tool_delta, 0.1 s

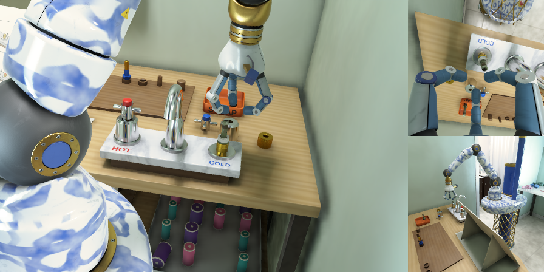R 100 382 736, 1 100 1, -91 0 41, 33, tips 0 -26 132, 21 12 132, -21 12 132. Base. Camera 1372, 5 52 85, 100 -10 0

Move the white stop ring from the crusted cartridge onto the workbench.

R518506513500501495502t500500501i503501501m499501501 B500500500
